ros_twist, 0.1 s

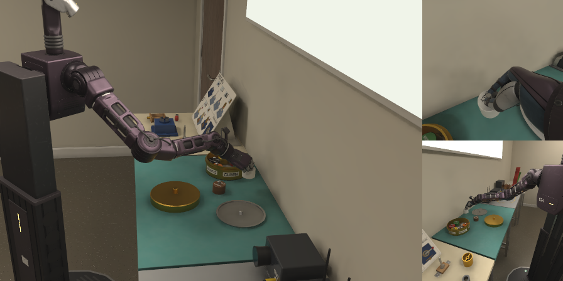R 496 -579 116, 68 5 -73, 8 -100 0, 3, tips 12 27 104, 14 48 106, 6 37 58, -8 35 51, -17 34 46. Base. Camera -813 -1424 883, 72 57 -40, 64 -77 5

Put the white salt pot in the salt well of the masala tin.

twist: {linear: {x: 0.010, y: 0.006, z: 0.009}, angular: {x: 0.00, y: 0.00, z: 0.00}}
gripper: {position: 0.001}
thumb: {thumb_x: 0.000, thumb_y: 0.000, thumb_z: 0.000}
index: {index_x: 0.000, index_y: 0.000, index_z: 0.000}
middle: {middle_x: 0.000, middle_y: 0.000, middle_z: 0.000}
ring: {ring_x: 0.000, ring_y: 0.000, ring_z: 0.000}
little: {little_x: 0.000, little_y: 0.000, little_z: 0.000}
cmd_vel: {linear: {x: 0.000, y: 0.000}, angular: {z: 0.00}}
